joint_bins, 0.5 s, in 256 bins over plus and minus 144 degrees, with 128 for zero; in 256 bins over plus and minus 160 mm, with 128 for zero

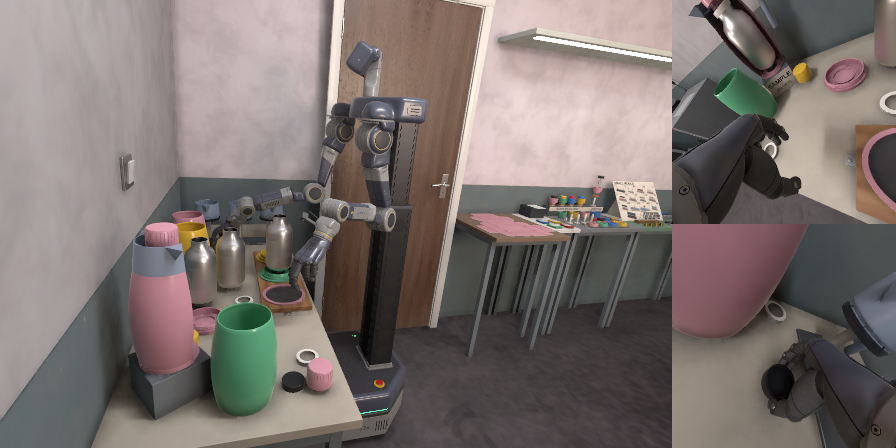R joints -17 27 23 48 -36 -43 43, 592 -220 19, 0 0 -100, 87 -50 0, 49, tips 15 14 124, 24 79 125, 6 79 125, -10 40 62, -21 39 56. L joints 12 -11 27 111 4 -65 1, 339 420 149, -1 0 -100, -78 -63 1, 58, tips 15 -10 124, 24 -84 125, 6 -84 125, -10 -40 66, -21 -39 59. Torso joints 689. Base. Camera 542 1388 635, -27 -92 -29, -96 26 8

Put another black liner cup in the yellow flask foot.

127 127 128 132 130 125 126 92 128 129 128 128 129 127 128 128 128 128 129 125 127 129 125 128 128 128 128 128 128 128 156 128 128 128 128 128 128 128 128 128 128 128 128 128 128 128 128 128 128 128
